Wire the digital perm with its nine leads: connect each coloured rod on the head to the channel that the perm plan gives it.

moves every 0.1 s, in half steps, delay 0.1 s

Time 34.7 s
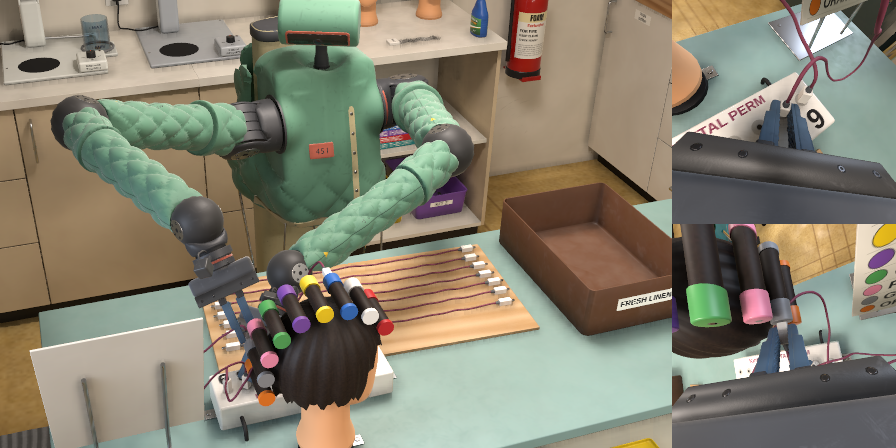C531 R464744561541579454409529470012e368701690 L459783580465564431411500545012e562727711

hold
hold
R502496506500500500511 L501494502498500501511
hold
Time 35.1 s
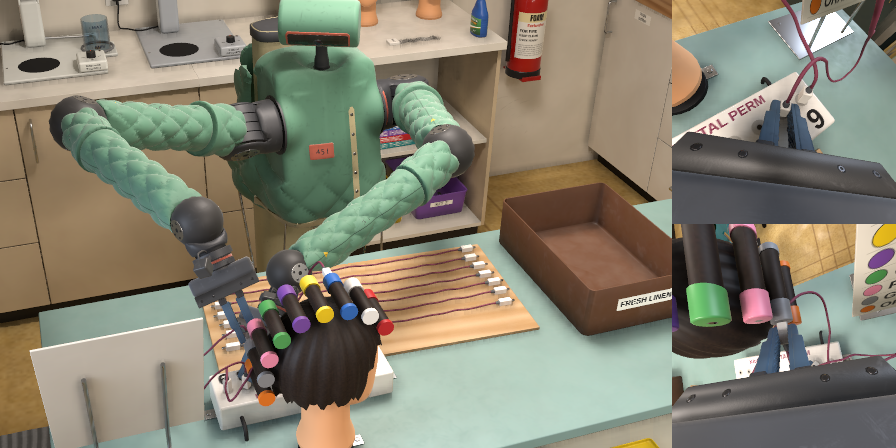C531 R464744561541578453409530470012e367701691 L459783580466565432411499545012e562726711

hold
hold
R498492505 L501492508
R494482511 L508482520
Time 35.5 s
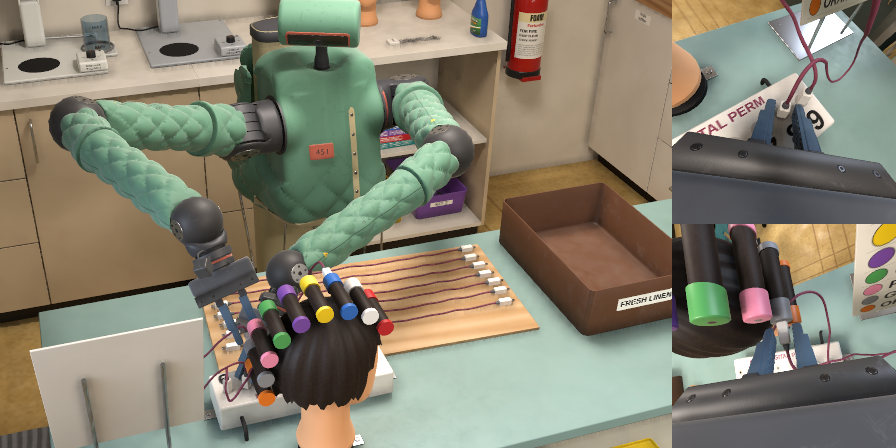C531 R464744562541578454409530470023e367701691 L459783579465564432411499545023e562726711

R489472522e495510498 L517474536501500497500
R481462538e481510507 L525472552507504491500
R473462552500502500500e473506518 L530474563515510483500
R474474558501512504500e473496524 L534482568521512477500
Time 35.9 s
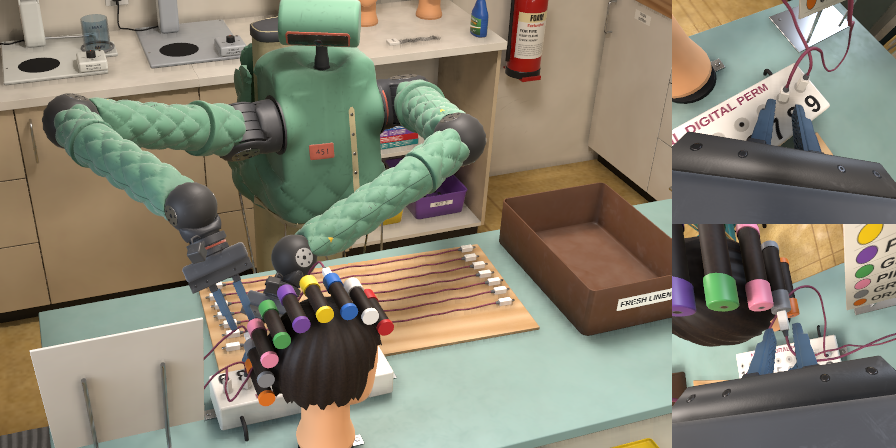C531 R461739567541578453409530470023e363701694 L463778588467568434412502547023e568720714

R475488560502524506500 L535490572522514474500
R478496563502530506500 L539494575524514473500e510488504
R479500565502530506500 L543498573526514472500e507488506
R477500565505530507500 L547494569525516471500e507490506
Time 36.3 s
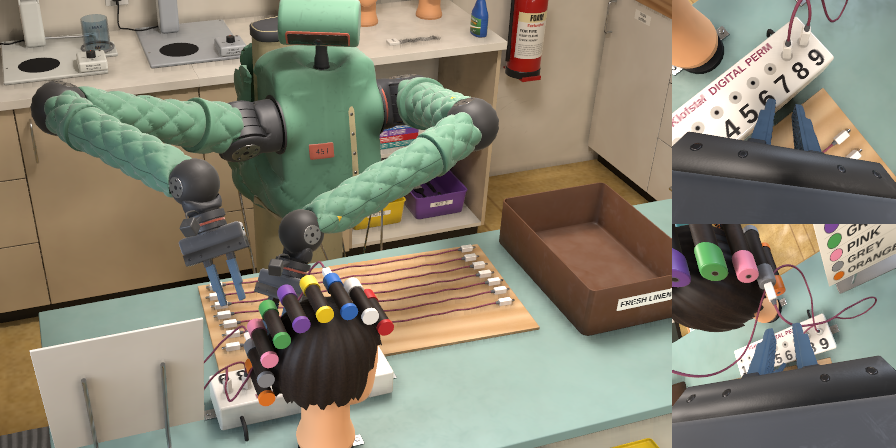C531 R456737580530580448405527487023e355697702 L471777603476583449418510556023e575713717

R476500564505530507500 L551496563524516473500e508496503
R478502563505532507500 L558498559524514473500e505498502
R478502563505532507500 L565496554526514472500e503498501
R479500565503530507500 L565498549526514472500e497500499
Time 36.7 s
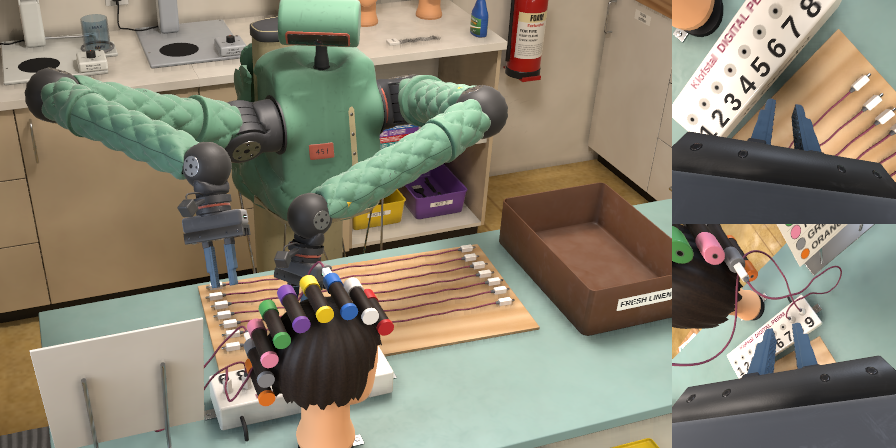C531 R450738593514582445403523510023e350693710 L483776615489593466427516567023e580707720

R479500565503530507500 L568498546524514473500e497500499
R479504567505532507500 L571498543523514471500e496500500
R479508567505532507500 L576498538525514471500e496500500
R482510568504530505500 L575500537526514472500e491502495
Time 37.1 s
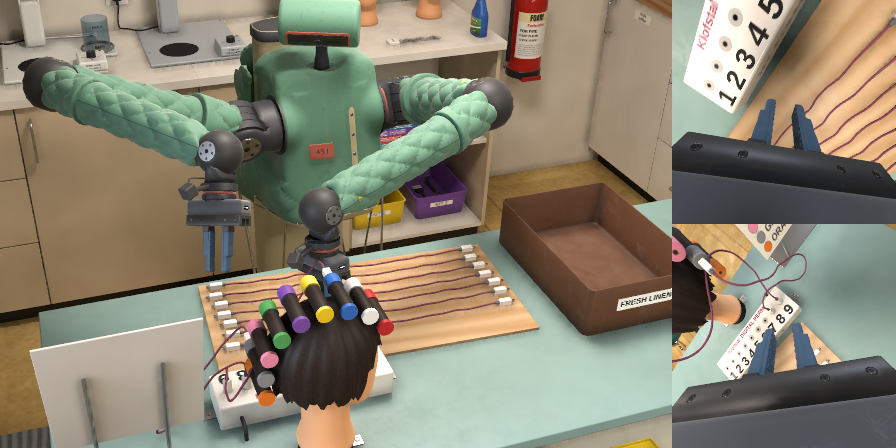C531 R445739607497584446407518533023e348690715 L498776624506598482439518577023e583704723

R485514564504530505500 L574500535524514473500e491502495
R487520564505532507500 L574498535523514471500e490502496
R489526565506532509500 L574498535525514471500e488502496
R495528558503530507500 L574498535524514473500e490502496
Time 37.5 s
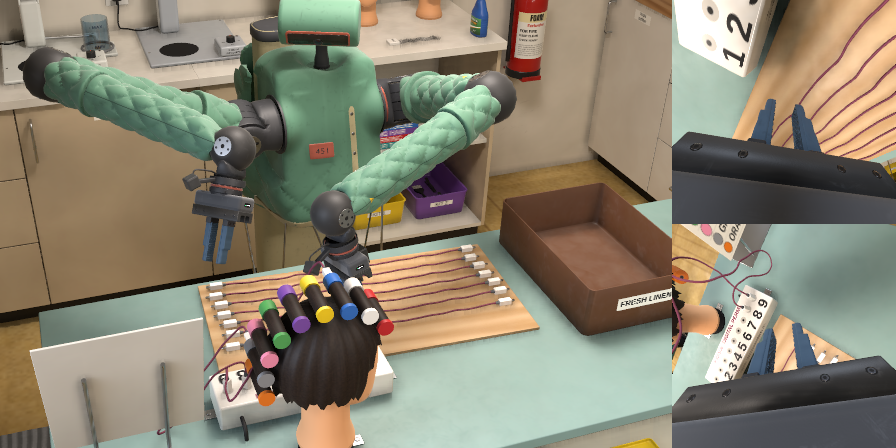C531 R442744620482585450417514554023e348686719 L514777631525597497450515585023e585701724

R498538555502530506500 L576498534524514473500e492502497
R505544550504532505500 L576498534523514471500e492502497
R508548542505532507500 L576498534525514471500e490502497
R513554533505532507500 L577498536526514472500e492502497
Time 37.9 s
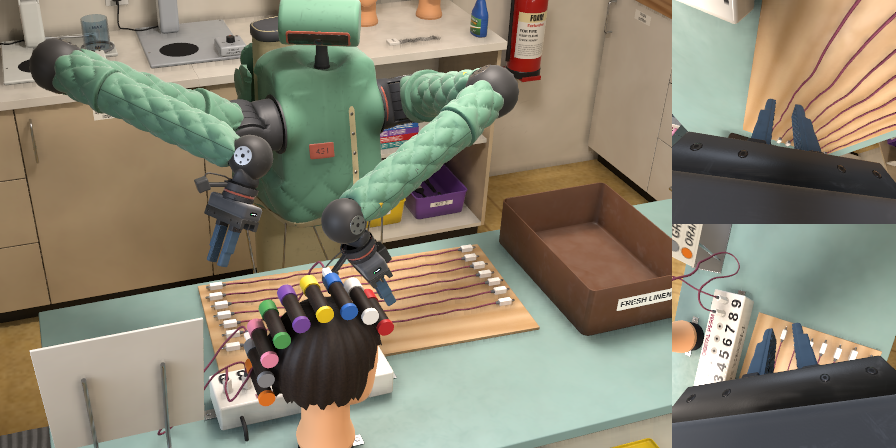C531 R442752631468585458431510572023e352681719 L530777638545589510462509592023e586698726

R515556526505530507500 L577500536524514473500e497500499
R518556519504530505500 L580500537517512478500e516498507
R519556514502530506500 L587498540510508487500e536496516
R520556507502532506500 L598498545504502494500e558494526
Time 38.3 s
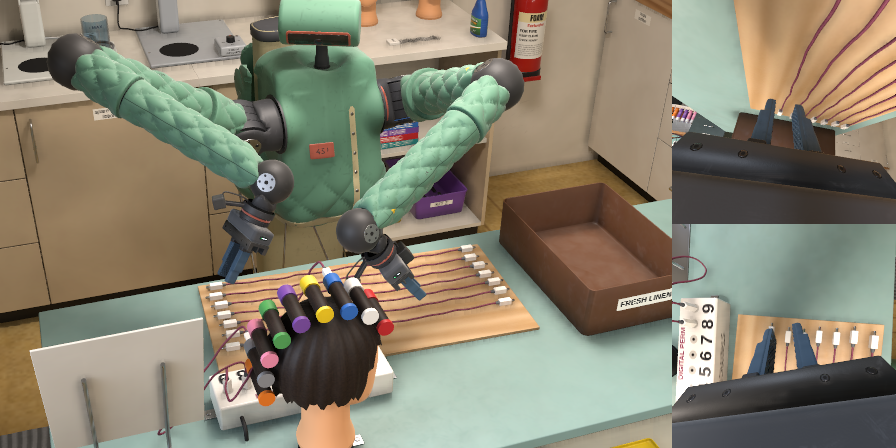C531 R445766635455584469449505586023e364675711 L547778645560578517472501596023e589695729

R523552497502530506500e574508438 L600498546e567496531
R522550489504528505500e555538428 L599504547e569502533
R519546484504526505500e546550432 L593510542e565508532
R516544474501516502500e546540443 L586516537502500499500e559512528
